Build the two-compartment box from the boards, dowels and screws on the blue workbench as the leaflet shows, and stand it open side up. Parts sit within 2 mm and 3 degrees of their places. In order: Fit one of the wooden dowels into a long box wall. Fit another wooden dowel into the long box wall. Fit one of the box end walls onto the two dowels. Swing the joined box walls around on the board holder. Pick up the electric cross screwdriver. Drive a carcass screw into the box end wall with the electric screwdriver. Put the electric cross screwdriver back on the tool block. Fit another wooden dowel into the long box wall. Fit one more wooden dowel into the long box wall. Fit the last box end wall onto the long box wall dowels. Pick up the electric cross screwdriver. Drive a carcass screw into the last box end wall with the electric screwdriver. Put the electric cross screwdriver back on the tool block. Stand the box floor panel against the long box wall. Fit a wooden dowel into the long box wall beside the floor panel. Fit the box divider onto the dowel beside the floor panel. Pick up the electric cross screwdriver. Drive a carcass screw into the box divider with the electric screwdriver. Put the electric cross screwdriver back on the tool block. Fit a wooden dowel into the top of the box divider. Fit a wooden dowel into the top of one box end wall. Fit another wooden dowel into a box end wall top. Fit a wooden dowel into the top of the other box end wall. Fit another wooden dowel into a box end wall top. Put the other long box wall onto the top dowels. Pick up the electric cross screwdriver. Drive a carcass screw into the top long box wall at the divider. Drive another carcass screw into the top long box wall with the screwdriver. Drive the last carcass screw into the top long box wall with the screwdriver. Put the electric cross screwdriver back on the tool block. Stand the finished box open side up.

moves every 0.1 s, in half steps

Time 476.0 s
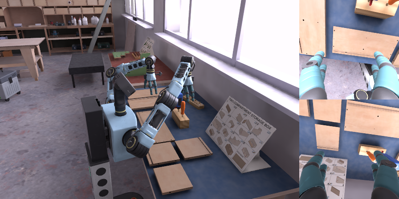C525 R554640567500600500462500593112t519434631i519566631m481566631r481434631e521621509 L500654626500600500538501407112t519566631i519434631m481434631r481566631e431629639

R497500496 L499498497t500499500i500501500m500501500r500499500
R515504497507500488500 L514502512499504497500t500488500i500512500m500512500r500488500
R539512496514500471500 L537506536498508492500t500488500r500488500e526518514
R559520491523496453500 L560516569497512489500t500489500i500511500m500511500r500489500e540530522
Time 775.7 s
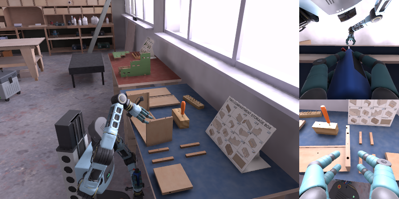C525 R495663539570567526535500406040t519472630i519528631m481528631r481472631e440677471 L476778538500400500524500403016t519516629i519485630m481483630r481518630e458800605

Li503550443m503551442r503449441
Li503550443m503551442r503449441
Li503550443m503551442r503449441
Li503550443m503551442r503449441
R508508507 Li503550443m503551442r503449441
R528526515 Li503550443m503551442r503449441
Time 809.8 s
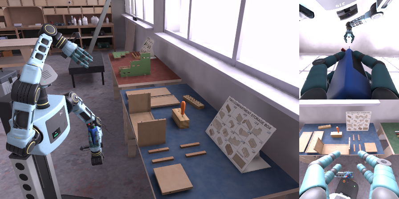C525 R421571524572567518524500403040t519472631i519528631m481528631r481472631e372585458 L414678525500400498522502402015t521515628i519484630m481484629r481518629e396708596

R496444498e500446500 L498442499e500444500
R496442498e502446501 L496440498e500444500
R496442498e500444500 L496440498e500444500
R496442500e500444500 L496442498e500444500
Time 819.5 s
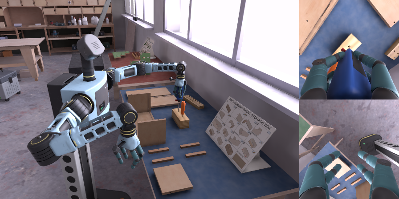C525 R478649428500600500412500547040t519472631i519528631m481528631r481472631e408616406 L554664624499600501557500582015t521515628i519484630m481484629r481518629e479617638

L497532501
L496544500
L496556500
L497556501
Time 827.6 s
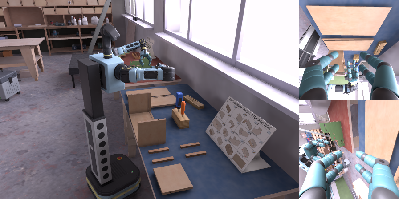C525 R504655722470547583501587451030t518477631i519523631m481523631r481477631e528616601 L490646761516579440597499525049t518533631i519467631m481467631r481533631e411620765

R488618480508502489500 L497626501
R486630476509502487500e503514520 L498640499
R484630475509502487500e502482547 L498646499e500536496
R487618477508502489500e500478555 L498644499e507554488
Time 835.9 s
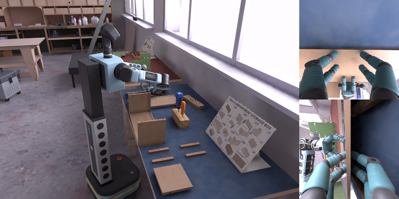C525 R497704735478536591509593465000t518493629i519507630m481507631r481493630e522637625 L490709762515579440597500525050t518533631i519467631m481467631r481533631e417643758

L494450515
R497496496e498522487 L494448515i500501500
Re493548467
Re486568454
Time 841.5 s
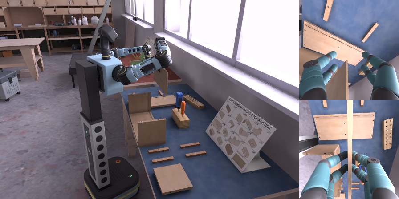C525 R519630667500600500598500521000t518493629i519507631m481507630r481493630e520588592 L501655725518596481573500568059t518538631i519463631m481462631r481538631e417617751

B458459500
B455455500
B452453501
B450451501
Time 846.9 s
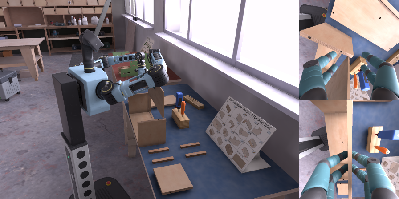C525 R508636600502600505597497523000t519493629i519507630m481507630r481493630e509590522 L490655657518596481573500568059t518538631i519463631m481462631r481538631e405617681

hold
R496498498
R496498498500502500500
R496500498500504500500
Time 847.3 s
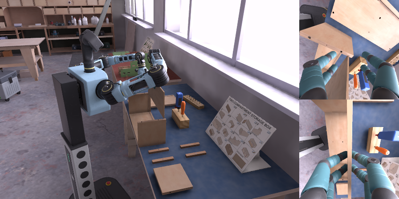C525 R508636600502600505597497524000t519493629i519507630m481507630r481493630e510590522 L490655657518596481573500568059t518538631i519463631m481462631r481538631e405617681

R498498499500506500500
R498498499
R498498499500504500500
hold
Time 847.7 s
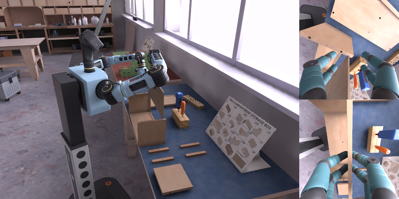C525 R508636600502600504598497522000t519493629i519507630m481507630r481493630e510591522 L490655657518596481573500568059t518538631i519463631m481462631r481538631e405617681

R496498498500500500500
R496498498498496499500
R498498499498494499500
R497498501501492498500
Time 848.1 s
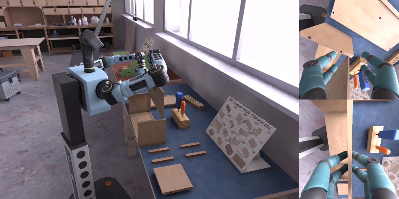C525 R508637600502600504597497523000t519493629i519507630m481507630r481493630e510591522 L490655657518596481573500568059t518538631i519463631m481462631r481538631e405617681

R496498503501494498500
R496498503
R495498502500502500500
R496498500500506500500
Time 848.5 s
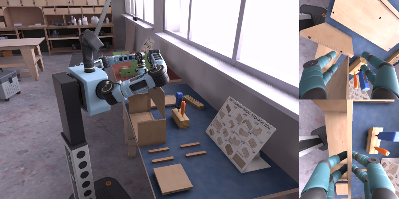C525 R508637601503600504597496525000t519493629i519507630m481507630r481493630e510591522 L490655657518596481573500568059t518538631i519463631m481462631r481538631e405617681

R496498500500508500500
R497498501500508500500
R498498499500506500500
hold
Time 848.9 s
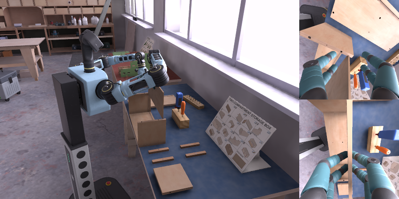C525 R508637601502600504598497521000t519493629i519507630m481507630r481493630e510591523 L490655657518596481573500568059t518538631i519463631m481462631r481538631e405617681

R498498499500498500500
R498498499500494500500
R497498501500492500500
R497498501500492500500
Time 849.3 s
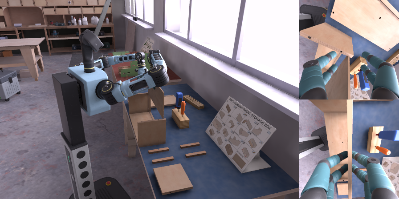C525 R508637601502600504597497523000t519493629i519507630m481507630r481493630e510591523 L490655657518596481573500568059t518538631i519463631m481462631r481538631e405617681

R496498498t499533475m500453433
R496498498
R496498498501502498500
R496500498500504500500
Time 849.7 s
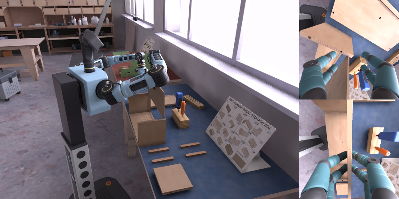C525 R508637601502600504597497525000t518493629i519507630m481507630r481493630e510591523 L490655657518596481573500568059t518538631i519463631m481462631r481538631e405617681

R496500498500508500500
R496498498502508501500
R498498499
hold
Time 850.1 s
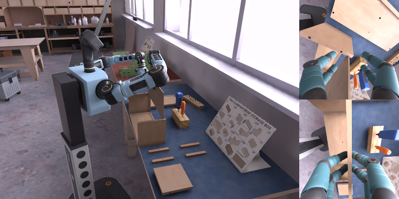C525 R508638601502600504598497521000t518492629i519507630m481507630r481493630e510591522 L490655657518596481573500568059t518538631i519463631m481462631r481538631e405617681

R498498499500500500500
R498498499500496500500
R496500498
R496500498
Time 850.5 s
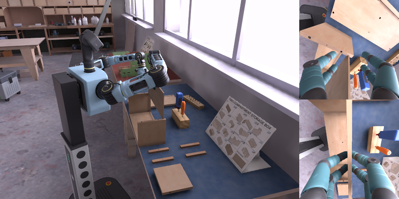C525 R508638601502600504597497522000t518493629i519507630m481507630r481493630e510591522 L490655657518596481573500568059t518538631i519463631m481462631r481538631e405617681

R496500498
hold
hold
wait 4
R497506496
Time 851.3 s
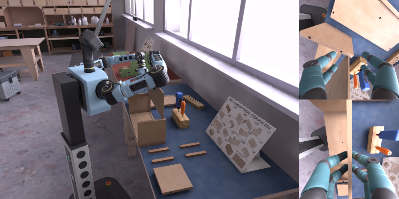C525 R508638601502600504597497523000t518493629i519507630m481507630r481493630e510592522 L490655657518596481573500568059t518538631i519463631m481462631r481538631e405617681

R498514495503500499500
R498524495e502506492
R498528495504500500500e502508492
R497538496e505512496
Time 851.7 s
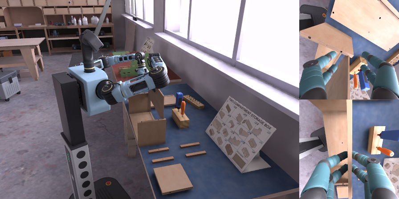C525 R508643600502600506597497522000t518493629i519507630m481507630r481493630e510593521 L490655657518596481573500568059t518538631i519463631m481462631r481538631e405617681

R499548497e506518497
R498558499
R498564499
R498564499
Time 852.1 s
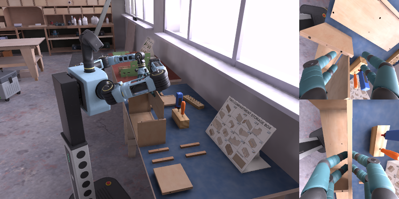C525 R508653600502600506597497522000t518493629i519507630m481507630r481493630e511596520 L490655657518596481573500568059t518538631i519463631m481462631r481538631e405617681

R496564498
R496564498
R498562499
R497562501
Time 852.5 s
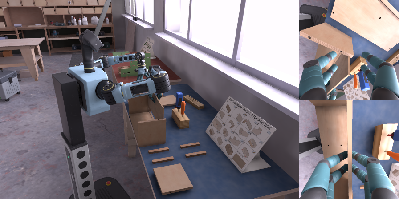C525 R508662600502600506597497522000t518493629i519507630m481507630r481493630e513600521 L490655657518596481573500568059t518538631i519463631m481462631r481538631e405617681

R497562501
R498562499e504520509
R498560499
R498546499
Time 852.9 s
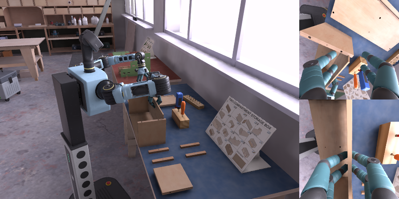C525 R508674600502600506597497522000t518493629i519507630m481507630r481493630e514604522 L490655657518597481573500568059t518538631i519463631m481462631r481538631e405617681

R497534501
R498522499
R498518499
R498516499
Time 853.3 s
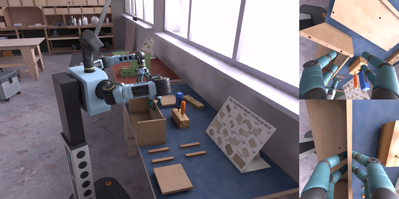C525 R508679600502600506597497522000t518493629i519507630m481507630r481493630e514606523 L490655657518596481573500568059t518538631i519463631m481462631r481538631e405617681

R497512501
R497508501
Rt500533476i500453432r500548439
hold
hold
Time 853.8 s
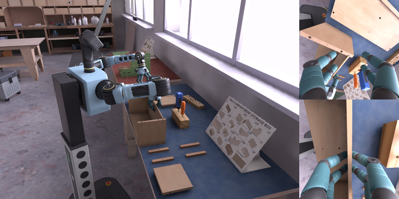C525 R508680600502600506597497522000t519493629i519507630m481507630r481493630e514607523 L490655657518596481573500568059t518538631i519463631m481462631r481538631e405617681

hold
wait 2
Rt500518490i501465472m501465472r501534475 L476510523501490503500t500488500i500512500m500512500r500488500
R499500502t499500500i500499500m500500501r500501500 L453522549500480504500
Rt500498500i500502500m500502500r500498500 L424538581501468507500t500488500i500512500m500512500r500488500
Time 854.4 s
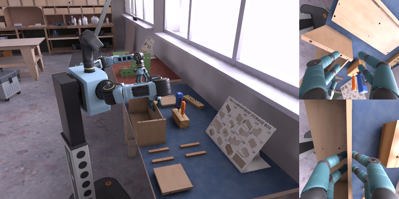C525 R508680600502600506597497522000t519491629i519508631m481508631r481491630e514607523 L487656660518597482570500571043t518529631i519470631m481470631r481530631e403617682

R497496501t500497500i500504500m500504500r500496500 L404546600501462507500t500488500i500513500m500512500r500488500
R497468501t500490500i500512499m500512499r500490499 L394552611501458510500t500495500i500506500m500506500r500494500
R498434499t500488501i500513500m500513500r500488500 L390552613501456510500t500487496i500520493m500520494r500480494
R498406495500504500500t500492501i500509500m500509500r500492500 L391552612502454513500t500496500i500505500m500505500r500495500
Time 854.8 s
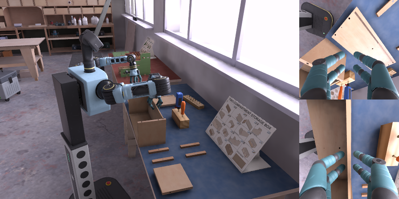C525 R508674601502600506597497522023t518480630i519519631m481519631r481481631e514605522 L470665680517598487549503587012t518515630i519487629m481486629r481514629e386620687

R502402488500512500500 L391552612502454513500t500488496i500518493m500518493r500482493
R510424478499530502500e492466477 L391552612502454513500t500475486i500535476m500535476r500465476
R520450468500550504500 L393552613503454511500t500503501i500495502m500495502r500505502
R525472459499564506500 L393552613503454511500t500509504i500487505
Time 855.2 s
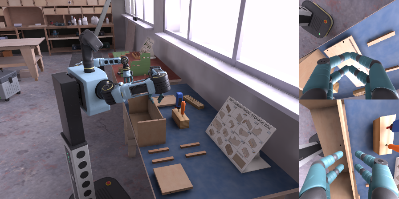C525 R510662597502600506600498504026t518479630i519521631m481521631r481479631e513600518 L452674699514599492525505597000t518510628i519494627m481492628r481508628e371622687

R527482455501570507500 L393552613503456511500t500509504i500487505m500489505r500511505
R526486453500572504500 L390552613503456511500
R524486452500572504500 L392552614503454511500m500497501r500503501
R524486452500572504500 L391552612503454511500m500499500r500501500
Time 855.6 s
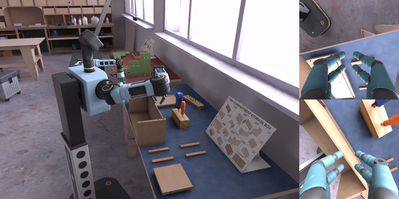C525 R514660590501600506593501464026t518479630i519521631m481521631r481479631e512600511 L435683718510599495499505600017t518517631i519484631m481484631r481516631e361623685

R522488451500572504500 L393554613503454511500
R522488451499572506500 L393552613503456511500
R521488450499572506500e488500459 L397552610503456511500t500499500e512506502
R521488450500572504500e487500461 L404546600503460511500
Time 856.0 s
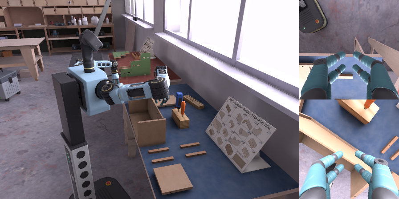C525 R518658582500600506571504430026t518479630i519521631m481521631r481479631e510601503 L418692736505600497474504597016t518516631i519484631m481484631r481516631e360624685

R520488447500572504500e485500460 L418538588504464509500
R518488446498574504500 L436528568505472507500
R518490446498574504500 L454520548504480505500
R515490447498572504500 L474512527503488504500
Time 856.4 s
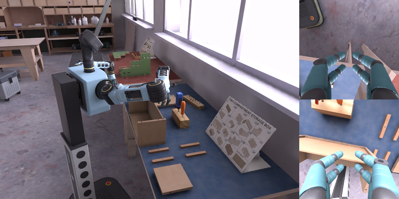C525 R520656575501600506541505409026t518479630i519521631m481521631r481479631e507601496 L407697747501600499460502592016t518516631i519484631m481484631r481516631e364625686

R516490445498572504500
R514490444498572504500
R512490445498572504500
R510490444498572504500
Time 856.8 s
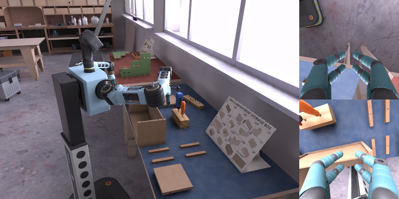C525 R523654565501600505496505400026t518479630i519521631m481521631r481479631e504604489 L406698749500600499458501591016t518516631i519484631m481484631r481516631e365626686

R507490445498572504500
R508490443498572504500
R508490443498572504500
R507490445496572503500
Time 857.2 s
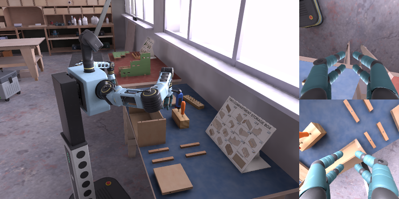C525 R524653557500600504461504408026t518479630i519521631m481521631r481479631e501607483 L406698749500600499458501591016t518516631i519484631m481484631r481516631e365626686

R506490444496572503500
R503492445496572503500
R501492444496572503500
R499492443496574503500
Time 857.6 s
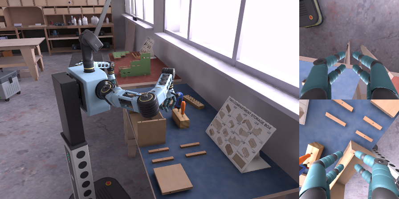C525 R525651547500600502424502435026t518479630i519521631m481521631r481479631e497611477 L406698749501600499458501591016t518516631i519484631m481484631r481516631e365626686

R499490443496572503500
R498492449497566501500
R497494455497554501500
R497496471497536501500
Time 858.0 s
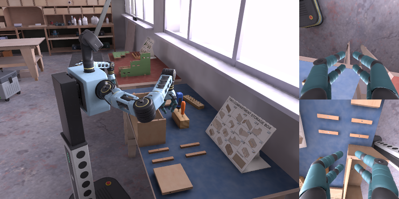C525 R525650539500600501406501467026t518479630i519521631m481521631r481479631e493615473 L406698749500600500458501591016t518516631i519484631m481484631r481516631e365626686

hold
hold
hold
hold
hold
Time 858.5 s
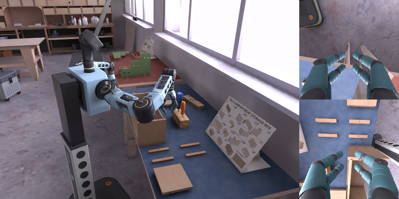C525 R525650538500600500404500471026t518479630i519521631m481521631r481479631e492615472 L406698749500600500458501591016t518516631i519484631m481484631r481516631e366626686

hold
R499500497
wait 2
R499500497 B501500497
B506501489
B512503478
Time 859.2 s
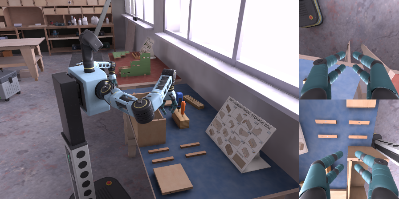C525 R525650536500600501404500473026t518479630i519521631m481521631r481479631e491615472 L411697749501600500460501592016t518516631i519484631m481484631r481516631e368626687

B518504466
B524504455
B530505444
B535506436
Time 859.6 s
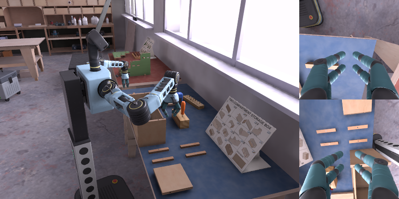C525 R529650527500600501401500487026t518479630i519521631m481521631r481479631e487615468 L445698754501600499473501596016t518516631i519484631m481484631r481516631e391626696

B538506429
B541506424
B542506420
B543506418
